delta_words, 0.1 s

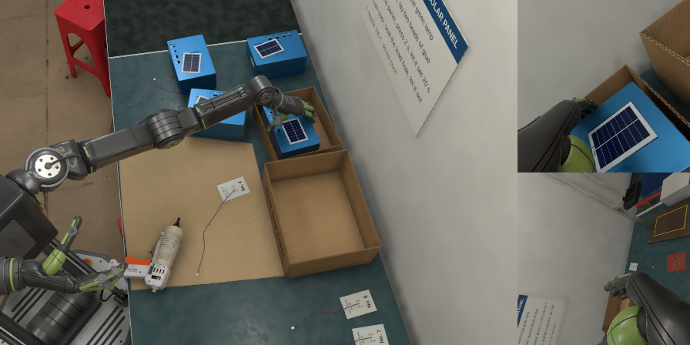R -256 849 323, 69 -10 72, 69 41 -60, 96, tips 15 -12 123, 21 106 124, 4 106 126, -13 107 122, -28 103 103. L 158 1276 902, 0 100 -1, -95 0 -31, 96, tips 16 25 116, 22 -121 115, 5 -120 118, -12 -120 115, -28 -111 97. Camera 2083, 4 87 49, 100 -4 0

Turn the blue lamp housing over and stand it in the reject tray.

R right 1t500500500i500500500m500500500r500500500l500501499 L down 3 near 1 tipaway 0t498506496i500496496m500495495r500495496l499490491
